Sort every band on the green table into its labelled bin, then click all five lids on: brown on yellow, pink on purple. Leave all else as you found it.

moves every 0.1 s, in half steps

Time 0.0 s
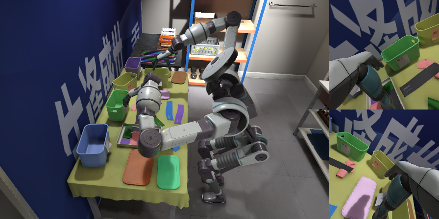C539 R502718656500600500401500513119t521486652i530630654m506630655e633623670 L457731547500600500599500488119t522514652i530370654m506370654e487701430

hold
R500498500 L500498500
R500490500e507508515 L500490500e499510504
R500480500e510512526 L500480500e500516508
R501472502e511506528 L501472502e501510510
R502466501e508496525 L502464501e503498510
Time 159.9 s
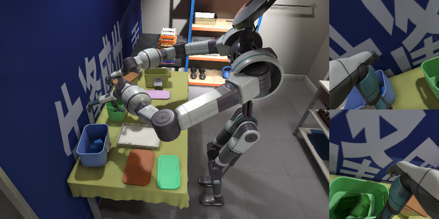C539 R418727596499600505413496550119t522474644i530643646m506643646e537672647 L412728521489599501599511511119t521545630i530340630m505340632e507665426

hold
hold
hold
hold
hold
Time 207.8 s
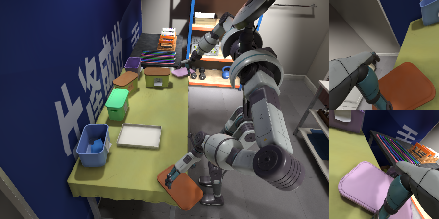C539 R557776749493600495434499575119t522482649i530637650m505636651e631630694 L530756420498600498577503564119t521540633i530344634m506343635e593640351

R433480435502486499500
R436452438501482498500
R454418459501480498500t498507502m501493502
R478396479500482500500
R492384494500484500500
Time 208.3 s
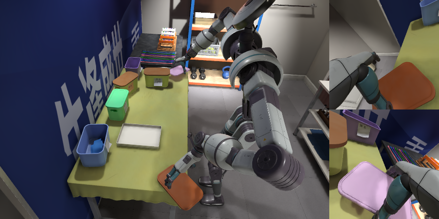C539 R544761737495600496424499565119t522481649i530636650m506635652e631618694 L530756420498600498577503564119t521540633i530344634m506343635e593640351

R494382500499484498500i500489504m500495501
R478388496499482498500t499507501i500491503
R455398487499480498500t499506501m500497501
R432420479499478498500t499504501i500492503
R417446475501480498500
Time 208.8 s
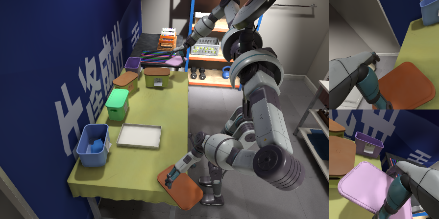C539 R535734734497600496414500551119t521481648i530637650m506635652e624594690 L530756420498600498577503564119t521540633i530344634m506343635e593640351

R407470471502482499500t499505501i500491503m500495500
R403484472500484500500t499505501i499492503m500496501
R405494471500484500500t499503500i499493502m500497500
R403500470502486499500
R401502469502486499500t500504501i500491503
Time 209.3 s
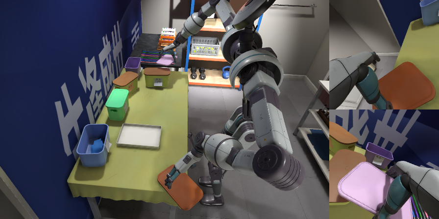C539 R511731726499600497408500538119t521480648i530636650m506635652e603591687 L530756420498600498577503564119t521540633i530344634m506343635e593640351

R394500466501486502500t500508502i500491503m500496501
R392502467501486502500t500510503i500489504
R389502465502486501500m500495501
R389502465502484501500i499488504e416526479
R389502463502484501500t500507502i499489504e421526476
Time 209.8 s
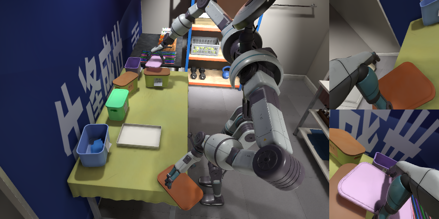C539 R483732717500600498403500525119t522481649i530637650m506635652e579595682 L530756420498600498577503564119t521540633i530344634m506343635e593640351

R389502465502484501500t499505501i499490503m500495501e418530472
R389502465502484501500t499503501i499491503m500496501e417530466
R389502465502484501500t499502500i499492503m500497501e420534463
R391500465502486501500t499502500i500493502e421536461
R396500468502486501500i500494502e425540460
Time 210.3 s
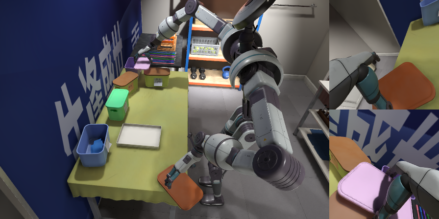C539 R454732708500600499401501512119t521479648i530636651m505635652e557603672 L530756420498600498577503564119t521540633i530344634m506343635e593640351

R416502473502488499500m501498500e439538465
R437500482501492502500t500505501i500493502m501497500e458530474
R464498489501496502500t500510502i499490503m500496500e478518487
Rt500510503i499489504m500495501e493510498
hold
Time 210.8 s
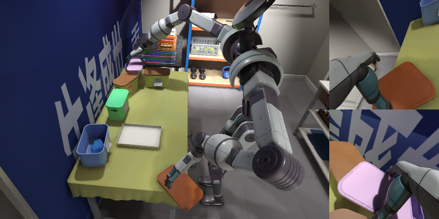C539 R440733703501600500400501505119t522481648i530636650m506635652e547610666 L530756420498600498577502564119t521540633i530344634m506343635e593640351

hold
Rt499507502i500490503
R500502500t499505501i500491503m500496501 B500498500
Rt499503500i500492502m500497500 B500495500
Rt499502499i499493502 B500490500
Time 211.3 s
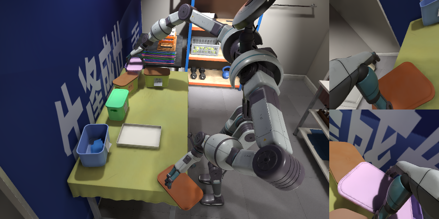C539 R441733704500600500400500505119t522481648i530636650m506635652e547610667 L530756421498600498577502564119t521540633i530344634m506343635e594640352

Rt499502500 B500485500
Rt499506502i499491503m500496501 B500480500
Rt499510503i500490503m500495501 B500475500
B500471500
Ri500489504 B500468500
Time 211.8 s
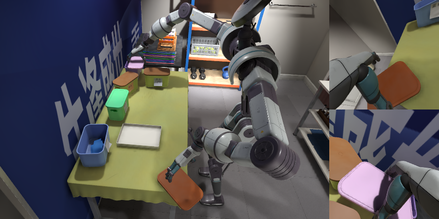C539 R442733715500600500400500505119t522481649i530636650m506635652e548610678 L531756432498600498577502564119t521540633i530344634m506343635e595640363

B500466500
B500464500
Rt499506501i499488504 B500462501
B500460501
Rt499505501i499489503 B500460500
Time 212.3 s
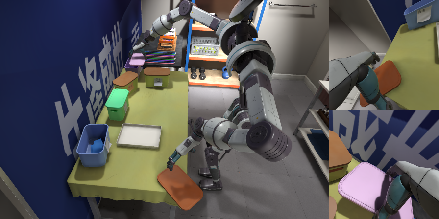C539 R443733733500600500400500505119t522482649i530637650m506635652e550610696 L533756450498600498577502564119t521540633i530344634m506343635e597640382

B500461500
Ri500489504 B500462500
Rt499507501i500488504 B500463500
B500465500
B501468500
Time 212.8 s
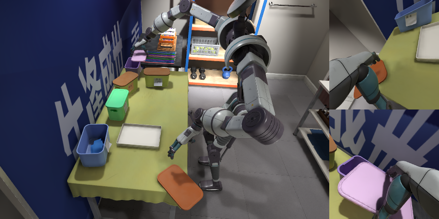C539 R445733753500600500400500505119t522481648i530636650m506635652e552610716 L535756470498600498577503564119t521540633i530344634m506343635e598640401

Rt499507502 B501472500
B500476500
B500480500
B500485500
B500490500
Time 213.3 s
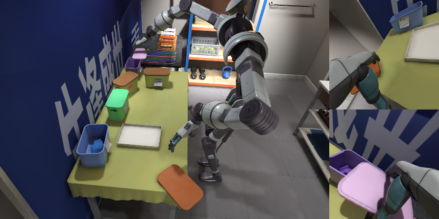C539 R446733765500600500400500505119t522481649i530636650m506635652e552610728 L536756482498600498577503564119t521540633i530344634m506343635e599640413

Rt499506501i499490503 B500494500
Rt499505501
Ri499491503m501495501
Ri500490503
Rt499507501i500489503
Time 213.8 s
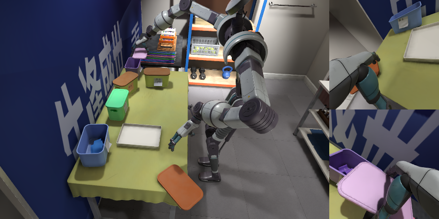C539 R446733766500600500400500505119t522481648i530636650m506635652e552610729 L536756483498600498577502564119t521540633i530344634m506343635e599640414

hold
Ri499489504
Rt499507502m500494501
Ri499488504
hold
